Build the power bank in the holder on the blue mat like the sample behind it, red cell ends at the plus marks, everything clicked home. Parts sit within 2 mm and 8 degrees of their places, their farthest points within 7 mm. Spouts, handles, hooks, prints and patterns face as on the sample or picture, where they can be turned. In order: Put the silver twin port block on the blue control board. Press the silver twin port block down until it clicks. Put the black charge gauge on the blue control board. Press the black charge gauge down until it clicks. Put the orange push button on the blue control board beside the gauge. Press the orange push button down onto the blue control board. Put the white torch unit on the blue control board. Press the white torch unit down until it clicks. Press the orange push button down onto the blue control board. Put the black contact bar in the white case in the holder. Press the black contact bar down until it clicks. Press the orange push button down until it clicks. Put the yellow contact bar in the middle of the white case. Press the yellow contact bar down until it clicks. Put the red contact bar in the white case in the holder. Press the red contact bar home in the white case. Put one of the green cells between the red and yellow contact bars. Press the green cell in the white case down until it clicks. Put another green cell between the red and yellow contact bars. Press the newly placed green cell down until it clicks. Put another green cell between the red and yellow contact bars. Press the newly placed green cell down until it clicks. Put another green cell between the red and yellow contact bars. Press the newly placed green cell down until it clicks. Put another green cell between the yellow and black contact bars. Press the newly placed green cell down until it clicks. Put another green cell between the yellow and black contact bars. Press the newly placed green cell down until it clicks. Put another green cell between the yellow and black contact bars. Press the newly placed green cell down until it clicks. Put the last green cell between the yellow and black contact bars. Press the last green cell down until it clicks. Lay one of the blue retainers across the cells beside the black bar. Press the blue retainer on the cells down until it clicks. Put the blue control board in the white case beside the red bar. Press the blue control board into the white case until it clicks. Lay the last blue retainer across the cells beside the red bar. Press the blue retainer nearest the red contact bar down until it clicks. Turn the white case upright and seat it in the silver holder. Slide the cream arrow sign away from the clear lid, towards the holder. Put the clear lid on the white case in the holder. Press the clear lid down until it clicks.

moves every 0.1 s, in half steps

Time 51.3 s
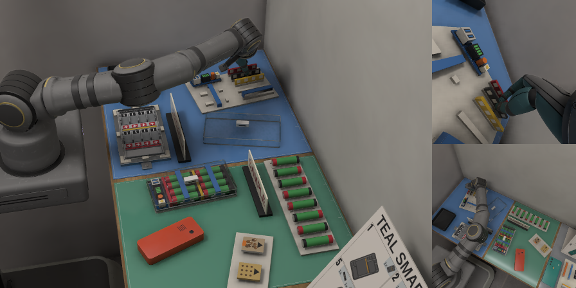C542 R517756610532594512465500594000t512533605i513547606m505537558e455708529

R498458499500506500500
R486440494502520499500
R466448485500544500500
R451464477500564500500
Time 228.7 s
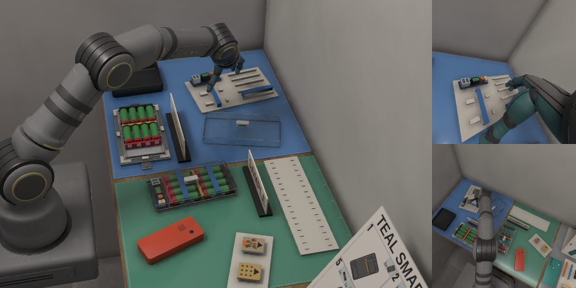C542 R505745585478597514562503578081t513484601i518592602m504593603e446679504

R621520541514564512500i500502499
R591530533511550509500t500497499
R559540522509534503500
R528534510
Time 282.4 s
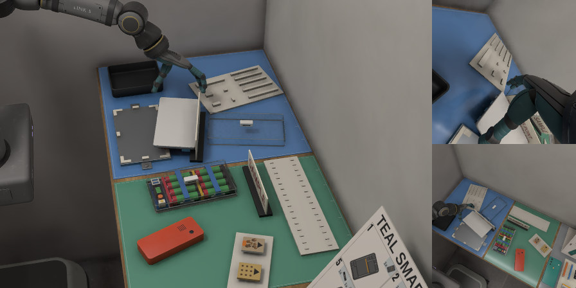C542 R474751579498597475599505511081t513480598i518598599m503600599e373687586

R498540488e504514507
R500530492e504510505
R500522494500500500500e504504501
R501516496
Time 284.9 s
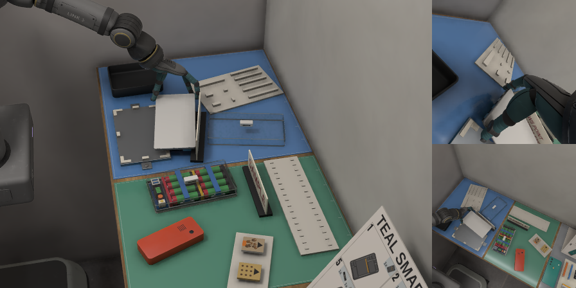C542 R471752578501599487598501519081t512488603i518585606m504593604e372678579

R458492500504468501500t500517503i500493501m500492501
R454496499502466499500t500513503i500496501
R451498496502464499500t500509502i500497500m500491501e489444428
R448500495500462500500t500492499i500507498m499500500
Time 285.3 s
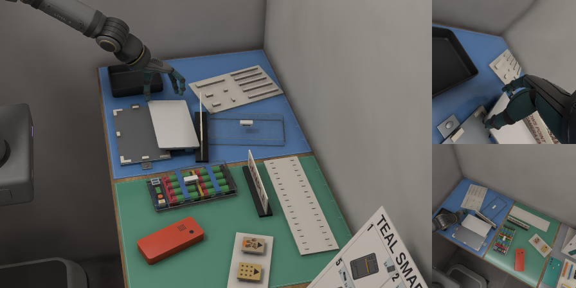C542 R463751578504599489592500539067t513502606i517579607m504585605e370666567

R450500492500462500500t500489498i500509498m500503500
R460500493498470501500i500507499
R479500494i500503500
hold
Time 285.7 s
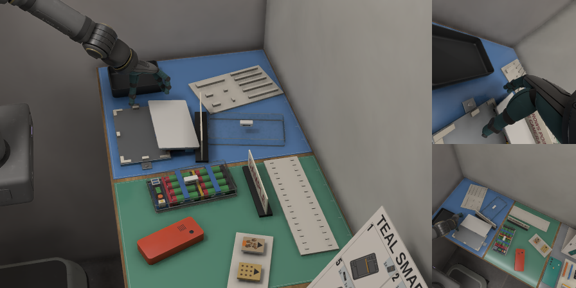C542 R455751577507599490583500556081t512492604i518587605m504587605e369660555

hold
R512482484501508504500
R525466465504520507500t500494497i500507497m500506498
R550462435508540512500t500488495i500512494m500511495
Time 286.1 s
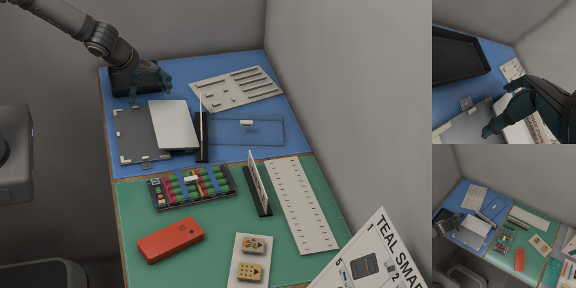C542 R457749575504599490585502552081t513491603i518587605m504589605e368660556

R566476413509554516500t500490495i500511494
R566496413511554516500i500508495
R552510430510542512500i500505497
R530512460506524507500i500504497e533522519
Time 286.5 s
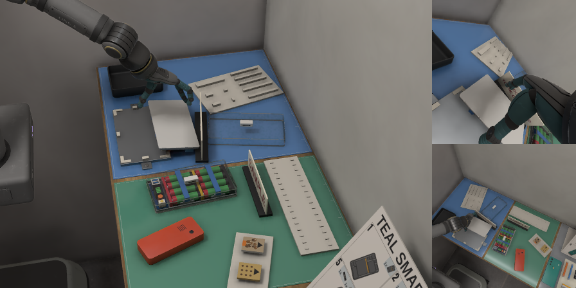C542 R467747561492600497597508524081t513481599i517594602m504598601e376666564

Ri500503498
Ri501503497
Ri501503497
Ri500503497
Ri500503497
Ri500503497
Ri500503497
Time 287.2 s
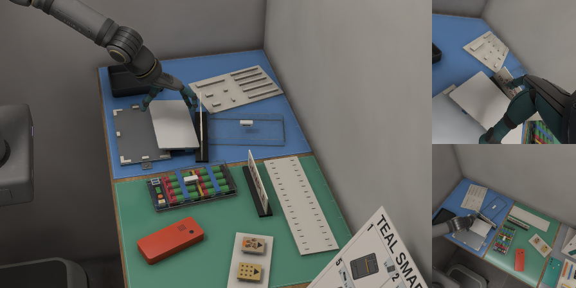C542 R469747559491600498598509520081t513481599i517595602m504598601e378667565

Ri500503497
Ri500503497
Ri500503497
R501502498t500501500
R508518498500500506500
R514534498499498511500
R512542498499498511500
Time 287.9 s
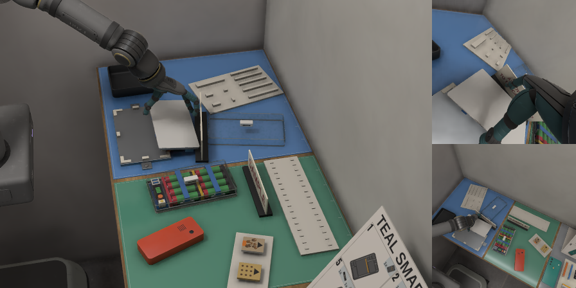C542 R470751559487599498597513520081t513482599i517595602m504598601e381669566

R506536498
R502526499
R502520499
R502514499i501503497
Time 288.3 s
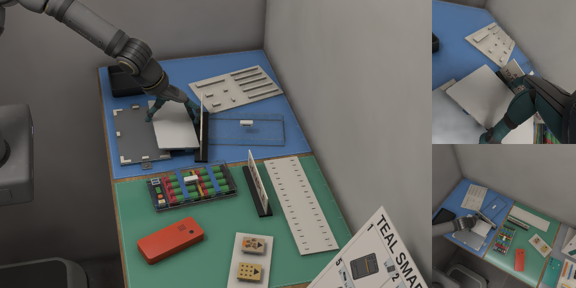C542 R471756559486599498597514521081t513482599i517595601m504598601e384671567

R499510498i501504496
hold
Ri500501498
hold
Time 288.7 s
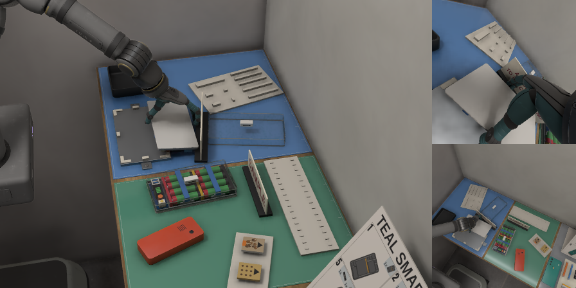C542 R470757559486599498597514521081t513482599i518598599m504598601e385671567

Rt500505503i500494504m500494503
Rt500510505i500490506m500488505
Rt500508504m500492503
Rt500502500i500499499m500502499
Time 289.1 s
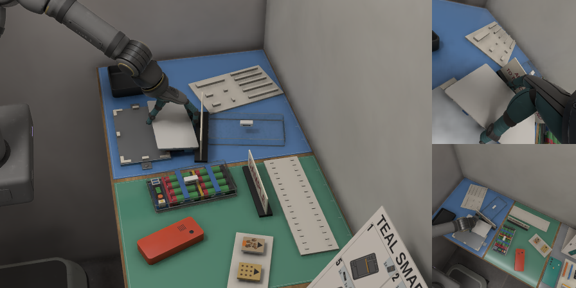C542 R471757559486599498597514521081t512485601i518594602m504591604e385671567

Rt500510502i500495500m500502498
Rt501518504i499490502m500497500
hold
Rt500518504i499488504m500494502
Ri500488504
hold
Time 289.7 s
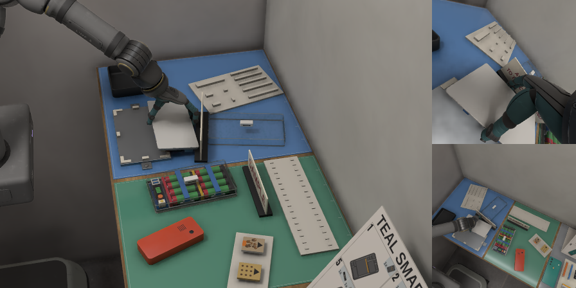C542 R470757559486599498597514521081t512487602i518592602m504591604e385671567

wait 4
R502498499499500498500
R499492498501500498500
R499488498502502493500
R497486497502502491500
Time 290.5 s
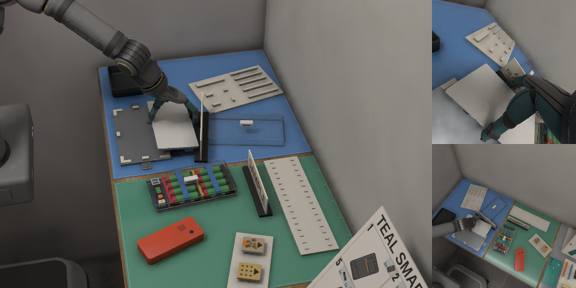C542 R470756558487599498597513520081t512488602i518593602m504591604e384670566

R495482497503500489500
R493480498502500487500
R489486497502500487500t501518503i499483505m500489501
R482490497501500489500t501511501i500485503m500488501
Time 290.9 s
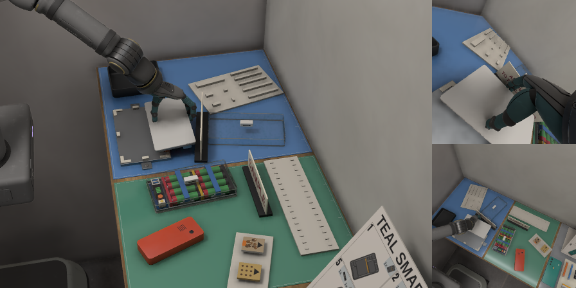C542 R470753558495600500598505520069t513504606i518585605m504585605e380666563

R482494495t500504500i500490501m500492500e481484485
R486498496501500496500t500498500i500496500m500497500e487490491
Rt500487499i500508499m500505500
Rt500484498i500511499m500509500
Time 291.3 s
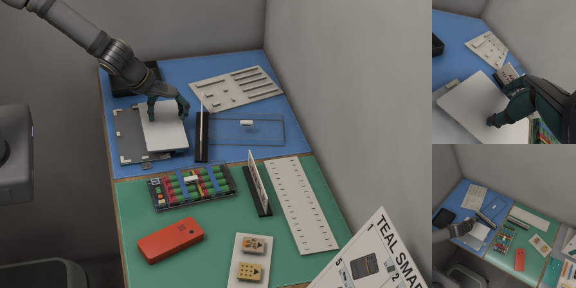C542 R467752558499600500598501520062t513504606i518578606m504579605e377664560

R499500498
hold
hold
R502490499
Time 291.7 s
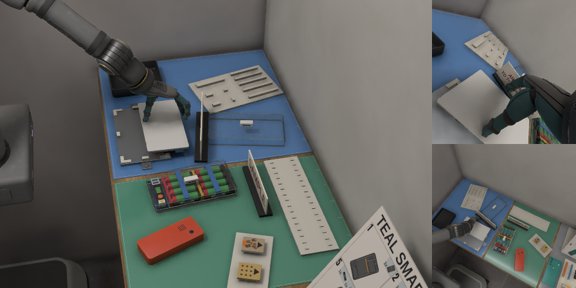C542 R467752558499600500598501520081t513493604i518586605m504586605e377664560

R501478498t500504500i500499500m500497500
R499460498t500510500i500493500m500491500
R495444497t500513500i500489500m500488500
R493422498t500512500i500489500m500488500
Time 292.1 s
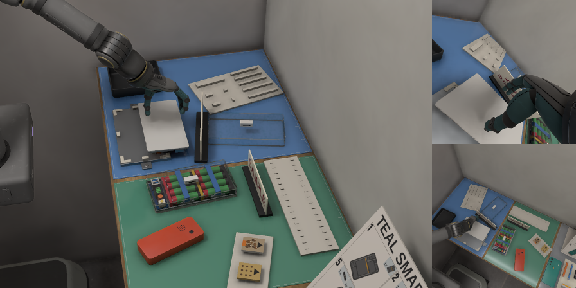C542 R467746558499600500598501520064t513502604i518579606m504578605e373663560

R491404498t500513500i500489500m500488500e452496508
R491392497499500498500t500514500i500489500m500488500e452500514
R491392497t500506500i500489500m500489500
R493406496t500503500i500495500m500495500
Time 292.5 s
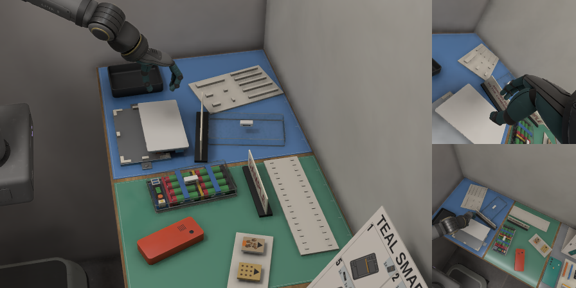C542 R465728557500600500598500520036t513516605i518565606m504563605e365662561

R494426495t500503500i500495500m500496500
R497456497
Ri500497500
Rt500508498i500493498m500497499
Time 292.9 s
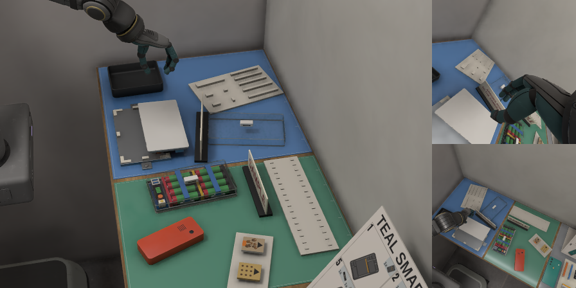C542 R464718557500600500598500520029t513518605i518560606m504560605e362662562

Rt500501500i500499500m499500500
Rm500501500
Ri500503501 B499501500
B492506500
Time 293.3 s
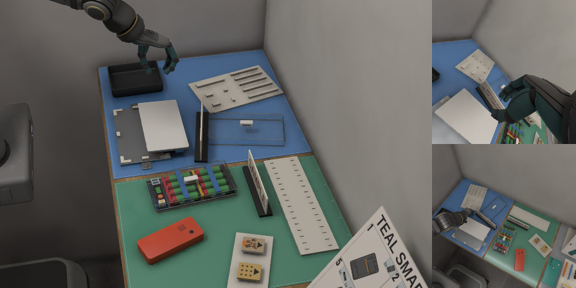C542 R464718557500600500598500520027t513520604i518559606m504560605e362662562

R500500500 B480514500
B468523500
B461528499
B461529499
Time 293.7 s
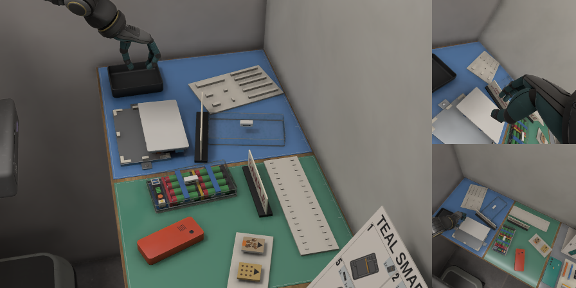C542 R451718563500600500598500520028t513519605i518559606m504560605e349662568

B468524499
B481515500
hold
hold
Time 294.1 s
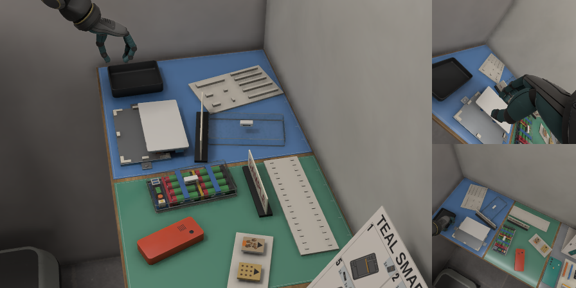C542 R440718568500600500598500520028t513519605i518559606m504560605e339662573

hold
hold
hold
hold
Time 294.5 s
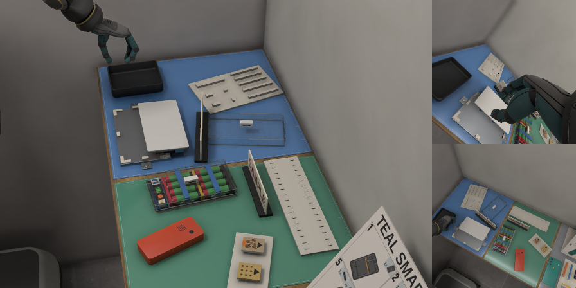C542 R441718568500600500598500520028t513519605i518559606m504560605e339662573

hold
R502508499e500508500
R502524499e500524500
R501542498e500540500
R501554498e500548500
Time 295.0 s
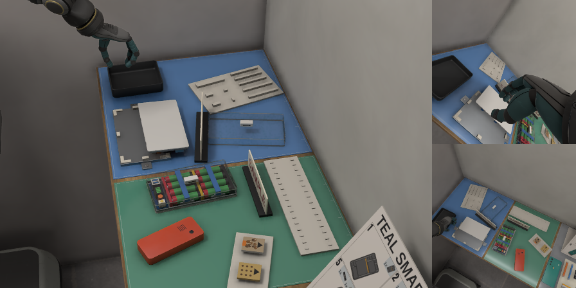C542 R441722568500600500598500520028t513519605i518559606m504560605e339666573

R501560498e499548498
R500554500e500548500
R500544500e498548501
R502526499e499542502
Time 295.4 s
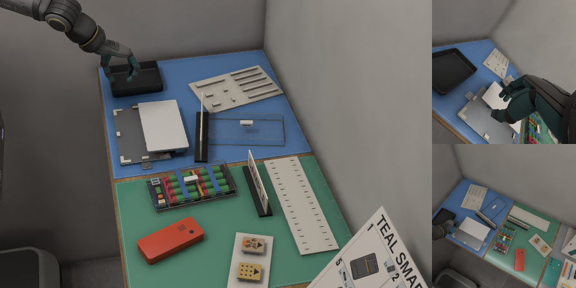C542 R441732568500600500598500520028t513519605i518559606m504560605e339675573

hold
R501500498
hold
hold
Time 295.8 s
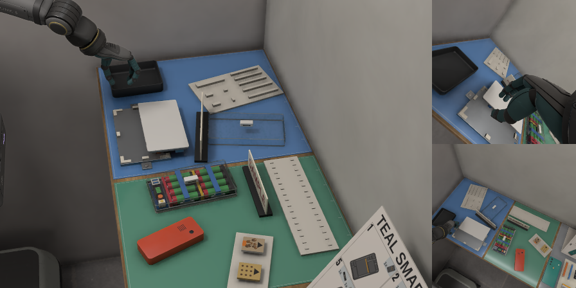C542 R441733568500600500598500520028t513519605i518559606m504560605e339678573

hold
R504506493502500491500
R506512486503500482500
R510518476506498471500
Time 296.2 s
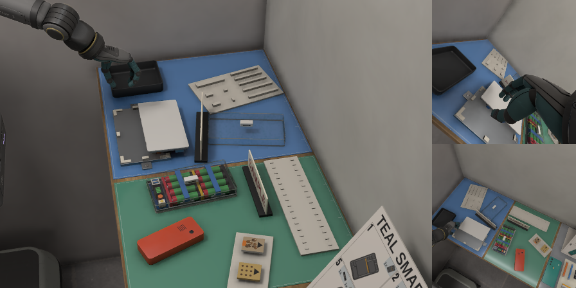C542 R442734566507600501598493520028t513519605i518559606m504560605e338677572

R512522471508498464500
R514524469509500462500
R512526469509500462500e493474412
R508528472507500467500e503482432
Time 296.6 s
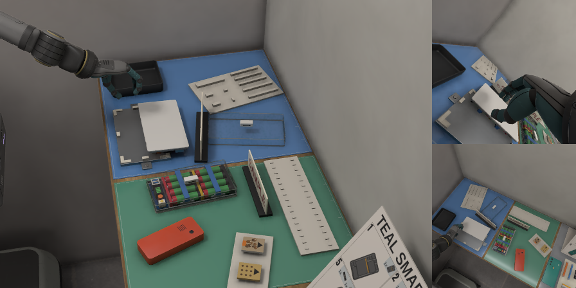C542 R445738561531595508593469519028t513519605i518559606m504560605e335672559

R507530473504500472500e510492464
R509526474505500474500
R515526473505500469500
R517530468506502465500e548500488
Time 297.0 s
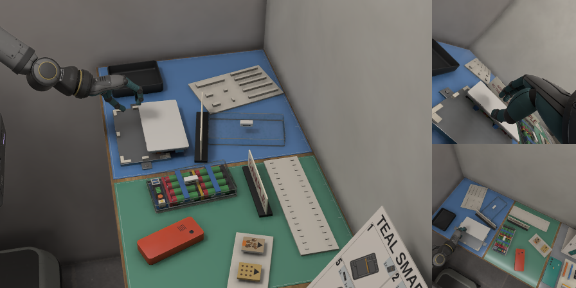C542 R447744557547588511586452518028t513519605i518559606m504560605e338671554

R519536471504502472500e555500473
R517530480503502480500e549500460
R516516491502500487500e535500471
R515510494503500489500e531506512
